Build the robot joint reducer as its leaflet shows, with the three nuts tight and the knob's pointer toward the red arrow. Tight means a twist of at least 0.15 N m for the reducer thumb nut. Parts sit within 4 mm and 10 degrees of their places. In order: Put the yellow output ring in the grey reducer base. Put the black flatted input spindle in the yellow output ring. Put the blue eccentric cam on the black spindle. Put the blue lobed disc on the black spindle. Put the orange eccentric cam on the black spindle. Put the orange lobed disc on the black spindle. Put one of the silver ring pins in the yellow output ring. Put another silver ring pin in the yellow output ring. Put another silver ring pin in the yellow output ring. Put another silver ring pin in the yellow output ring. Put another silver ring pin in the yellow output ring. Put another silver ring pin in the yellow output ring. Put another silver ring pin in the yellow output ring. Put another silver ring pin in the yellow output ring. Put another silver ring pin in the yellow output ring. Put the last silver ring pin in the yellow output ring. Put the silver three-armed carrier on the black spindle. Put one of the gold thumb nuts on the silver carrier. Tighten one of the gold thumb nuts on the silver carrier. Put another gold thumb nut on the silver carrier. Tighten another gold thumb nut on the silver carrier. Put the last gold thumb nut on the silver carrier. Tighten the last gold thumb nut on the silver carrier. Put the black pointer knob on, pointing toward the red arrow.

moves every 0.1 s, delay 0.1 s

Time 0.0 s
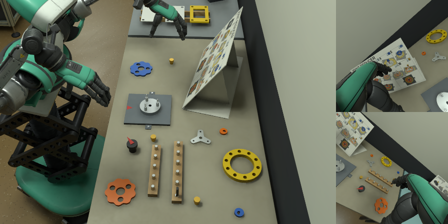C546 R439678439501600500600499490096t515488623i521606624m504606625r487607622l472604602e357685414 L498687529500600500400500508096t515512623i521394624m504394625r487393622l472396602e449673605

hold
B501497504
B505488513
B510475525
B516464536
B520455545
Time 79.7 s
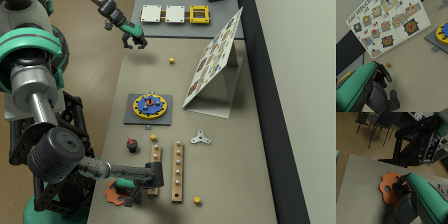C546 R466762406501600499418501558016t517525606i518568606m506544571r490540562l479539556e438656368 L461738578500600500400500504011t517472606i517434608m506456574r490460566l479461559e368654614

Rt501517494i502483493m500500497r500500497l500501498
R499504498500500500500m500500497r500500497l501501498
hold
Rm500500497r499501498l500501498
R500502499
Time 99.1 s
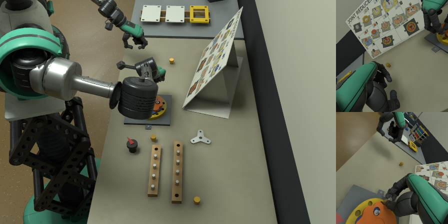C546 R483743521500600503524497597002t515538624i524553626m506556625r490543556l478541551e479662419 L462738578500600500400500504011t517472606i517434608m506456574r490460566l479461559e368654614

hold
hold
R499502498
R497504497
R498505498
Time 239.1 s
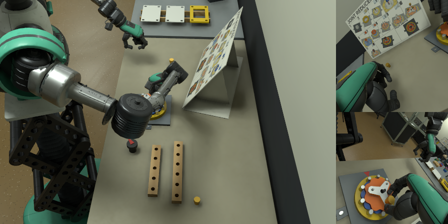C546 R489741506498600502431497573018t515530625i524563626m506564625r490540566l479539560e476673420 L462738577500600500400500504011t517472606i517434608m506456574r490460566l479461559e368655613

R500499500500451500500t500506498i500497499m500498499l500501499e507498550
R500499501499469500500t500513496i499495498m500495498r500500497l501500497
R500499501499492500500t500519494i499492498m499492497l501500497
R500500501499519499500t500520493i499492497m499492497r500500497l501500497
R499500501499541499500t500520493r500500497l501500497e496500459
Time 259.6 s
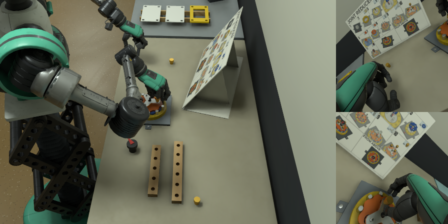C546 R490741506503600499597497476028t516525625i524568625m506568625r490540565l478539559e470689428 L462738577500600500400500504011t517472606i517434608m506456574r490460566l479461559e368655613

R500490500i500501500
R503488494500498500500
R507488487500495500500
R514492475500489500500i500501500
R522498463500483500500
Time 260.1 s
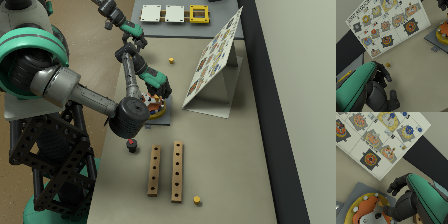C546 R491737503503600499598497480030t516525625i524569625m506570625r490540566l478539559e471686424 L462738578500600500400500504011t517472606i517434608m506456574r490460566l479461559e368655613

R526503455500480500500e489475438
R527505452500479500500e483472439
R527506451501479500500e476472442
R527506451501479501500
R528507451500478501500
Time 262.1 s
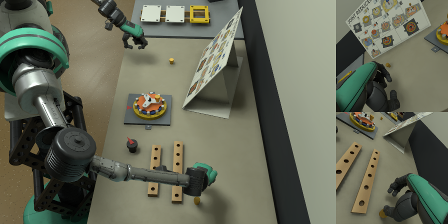C546 R523747402501600503532497595030t515524625i524570625m506570625r490540566l478539559e446661373 L462738577500600500400500504011t517472606i517434608m506456574r490460566l479461559e368654613

R501503491
hold
hold
R500505502e504499502
R500511503t500504500i500498500m500497500
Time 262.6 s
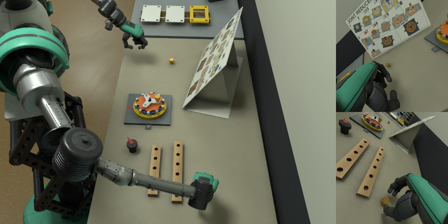C546 R523748398501600503527497596030t515524625i524570625m506570625r490540566l478539559e447662374 L462738578500600500400500504011t517472606i517434608m506456574r490460566l479461559e368655613

R500513502t500506500i500495500m500495500
R499512501m500495500
R500507500t499505500i500495500m500495500
Rt499505500i500495500m500495500
Rt500505500i500495500m500495500
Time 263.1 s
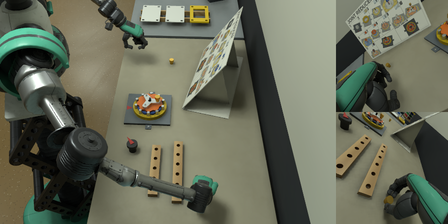C546 R523754399501600503527497596018t515531625i524564625m506563625r490540566l478539559e449664376 L462738578500600500400500504011t517472606i517434608m506456574r490460566l479461559e368655613

Rt500501500i500495500m500497500
Rt500503499i500499500m500499499
Rt501508497i499498499m500497498
Rt501513496i499497498m500495498r500500497l501500497
Rt501514496i499495498m500494498
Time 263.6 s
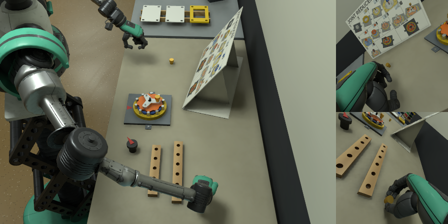C546 R523754399501600503527497596014t515533624i524562626m506562625r490540566l478539559e449664376 L462738578500600500400500504011t517472606i517434608m506456574r490460566l479461559e368655613

R500499500i499494498r500500497
R500495500r500500497l501500498
R500492502500499500500t501511496m499493497l501500498
R497491509500496500500
R493491518500492500500r500501497l500500498
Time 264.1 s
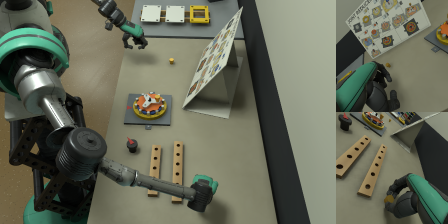C546 R523752400501600503525497597013t515534624i524562625m506562625r490540561l479539555e448663375 L462738578500600500400500504011t517472606i517434608m506456574r490460566l479461559e368655613

R488489532500486500500
R483488543500481500500
R481488549500479500500t500512497m500494498r500501498l500501498
R481488551500478500500
R480489551501477501500
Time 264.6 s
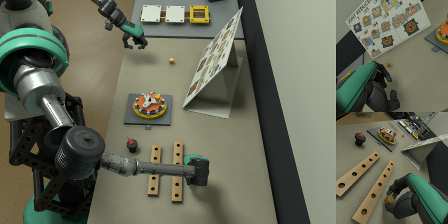C546 R516747417500600502499498600013t515533624i524562625m506561625r490541558l479540553e449662375 L462738578500600500400500504011t517472606i517434608m506456574r490460566l479461559e368655613

R480491551501477501500r500501499l500501499e516500512
R480491551501478501500e519501515
R480491551500478500500
R480491552500478500500
R480491552500477501500
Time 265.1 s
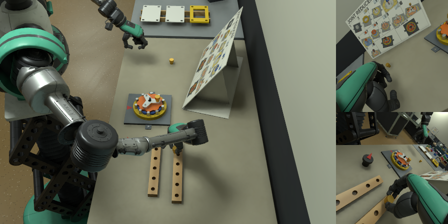C546 R504741448499600502454497589013t515533624i524562625m506561626r490542556l478541551e459664384 L462738578500600500400500504011t517472606i517434608m506456574r490460566l479461559e368655613

R480491551501477501500
R480491551501478500500
R480491552501478500500e524504536
R480491552500478501500e524502541
R480491551500478500500e522503545
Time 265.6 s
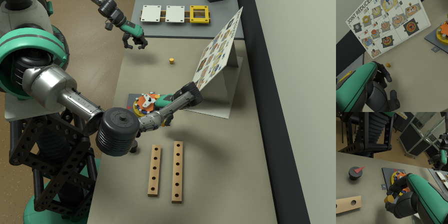C546 R493737476497600502421496562013t515533624i524562625m506561626r490542556l478541551e471667402 L462738577500600500400500504011t517472606i517434608m506456574r490460566l479461559e368655613

R480491551500478500500e519504548
R480491552500478500500e516503553
R480492551500478500500e512503556
R480494550501478500500e508502558
R481498547501479500500e503502557
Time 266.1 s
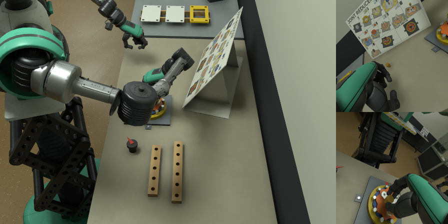C546 R483733504496600500403496525013t515533624i524562625m506561626r490542556l478541551e479669431 L462738578500600500400500504011t517472606i517434608m506456574r490460566l479461559e368655613

R486505533500485500500
R493509518500493500500
R497507506501498500500
R499502501501499499500
R500500499
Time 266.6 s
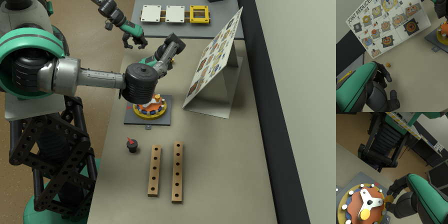C546 R478735516496600500400496506013t515533624i524562625m506562626r490542556l478541551e478671444 L462738578500600500400500504011t517472606i517434608m506456574r490460566l479461559e368655613

hold
R500501499
R502505495500500501500
R503509491
R502510493
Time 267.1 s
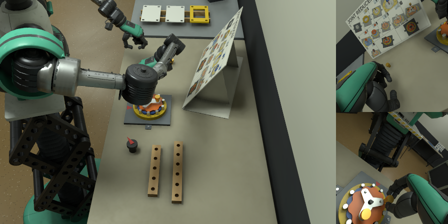C546 R478737515496600500400496506013t515533624i524562625m506561626r490542556l478541551e478672442 L462738578500600500400500504011t517472606i517434608m506456574r490460566l479461559e368655613

R501509497
R500505499t500511497m500493497r499501499
hold
hold
hold
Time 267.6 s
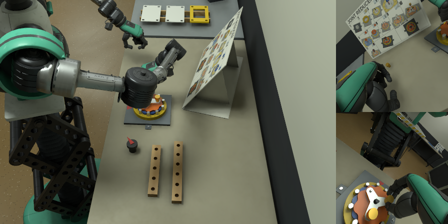C546 R478740513496600500400496506013t515533624i524561625m506561625r490543556l478541551e478673442 L462738578500600500400500504011t517472606i517434608m506456574r490460566l479461559e368655613

R499501500500523499500
R498500500500547499500e501500453
R498500500500556499500
R498500501500556500500
R499500501501552500500e493493456
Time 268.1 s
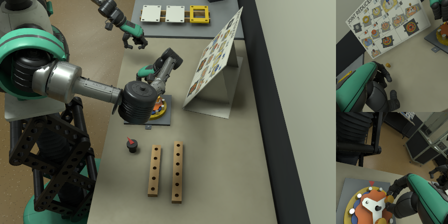C546 R478740513498600501423498564013t514533625i524561625m506561625r490543556l478541551e477672427 L462738577500600500400500504011t517472606i517434608m506456574r490460566l479461559e368655613

R500500501501547500500
R500500501501543500500
R499500501501540500500e493500480
R499500502501539500500e488518483
R499500503501541500500e481538487
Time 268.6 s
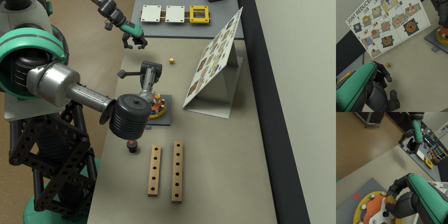C546 R478740513499600502502498600013t513532625i524560625m506560625r490543556l478541551e473672408 L462738577500600500400500504011t517472606i517434608m506456574r490460566l479461559e368655613

R500499502500545499500e477547494
R501499502500550499500t503514496i499498499m500496498
R501499502500554499500
R501498502500556498500
R502498502499557498500e491533545
